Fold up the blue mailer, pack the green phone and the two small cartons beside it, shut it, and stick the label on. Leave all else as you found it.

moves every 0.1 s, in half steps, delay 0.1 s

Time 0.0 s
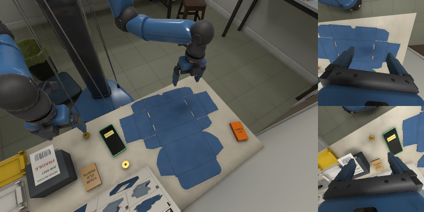C560 R434627292500600500596500528094e381582350 L539631356500600500596500527094e475591400

hold
B500502501
B500509505
B500518509
B499526514
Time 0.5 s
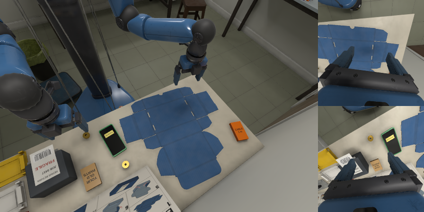C560 R437627293500600500596500528094e383582351 L542631357501600500596499528094e477591400

B499533518
B498540522
B498545524
L501500502 B498549526
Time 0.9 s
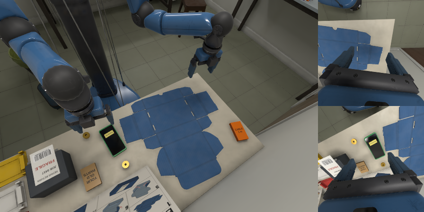C560 R460627301500600500594500534094e400582355 L561631371500600500594500534094e491591409

B498551527
B497552528
B497552528
B498550527
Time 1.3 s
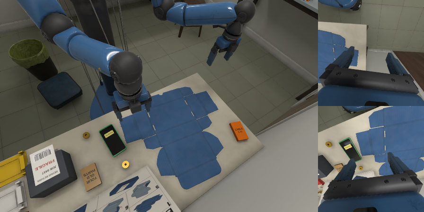C560 R491627314500600500591500542094e426582363 L586631393500600500591500542094e513591425

B498547526
B498542523
B499537520
B499530516
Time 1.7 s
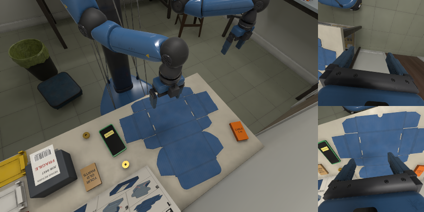C560 R518627329500600500587500549094e451582372 L607631415500600500587500549094e532591441

B499523513
B500514508
B500506503
hold
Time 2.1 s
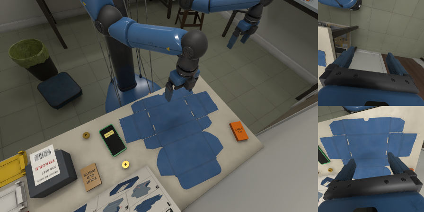C560 R530627336499600500586501552094e463582378 L615631425500600500586500552094e541591450

hold
hold
hold
hold
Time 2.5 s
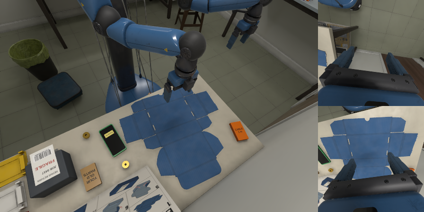C560 R528627335500600500586500551094e462582378 L614631424500600500586500551094e541591450

R470512466496518497460 L485506456496480506460 B500500500
R434524430492536493460 L463510409495460512460
R417528414491542491460 L453510389496456513460
R418528412491542491500 L453508389494456514460
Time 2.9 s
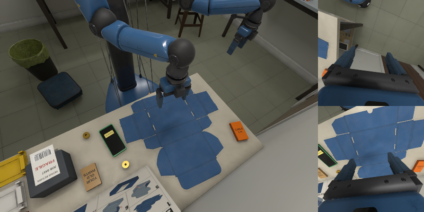C560 R520630326503600496593499536094e457584377 L610633412495600497574506567082e541590447

R419528415491542491500 L457510392492454515460
R424526420489542492460 L460512395492454515460
R425526421490542494460 L460512395492454515460
R425524421490540494460 L460510393494454514460
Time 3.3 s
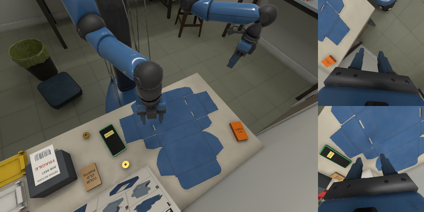C560 R504636309507599489599494508052e447587375 L601635390487599490550515585042e543588440

R430524428492536493462 L459510391494454514500
R444520441493530495500 L460510388491454513500
R470510466496518497500 L459510391491454513500
R491502491 L461510392492452515500
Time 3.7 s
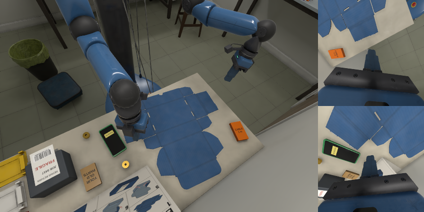C560 R489641293508598481597488480000e442587372 L591638363481596479511523597000e544586432

L464510393492452515500
L463508395493454513500
L466508405494460510500
L474506421494468510500
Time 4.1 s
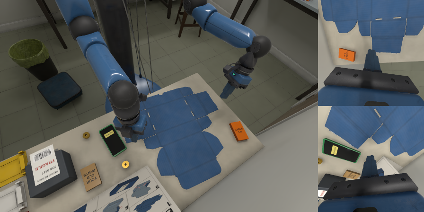C560 R489641293508598481597488479000e442587372 L583640340481593468475527593000e544582423

L486502455496482506500
hold
hold
L502498504497500499500
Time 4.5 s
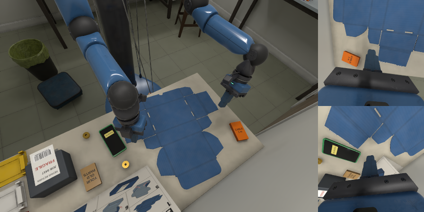C560 R488642292508598481597488479000e442587372 L580641332481592464464527589000e545580418

R500498500
L500500500
hold
hold
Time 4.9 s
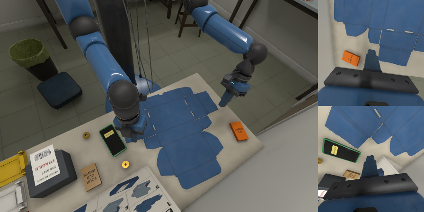C560 R488641292508598481597488479000e442587372 L580641332481591463464528589000e544580418

R500504500 L500504500
R501516502e499518503 L500516500e500518500
R501532502e499536503 L498532501e500536500
R500546500e499544503 L498546501e500544500
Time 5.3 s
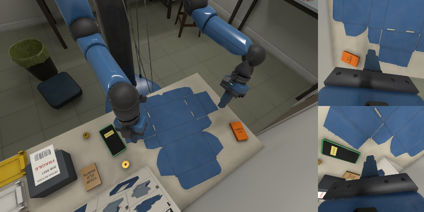C560 R488644293508598481597488479000e442588372 L580644332481591463464528589000e544581418

R499550498e498542501 L500550500e502540499
R500546500e498540501 L502546499e502540499
R500534500e500540500 L500536500e500540500
R500520500e500534500 L501520502e498536501
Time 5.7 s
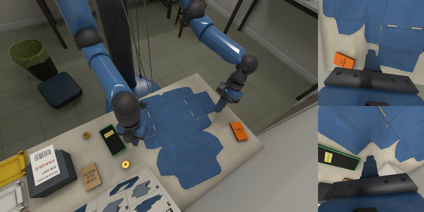C560 R488655292508598481597488479000e442598372 L580654332481591464464528589000e544590418

hold
hold
hold
hold
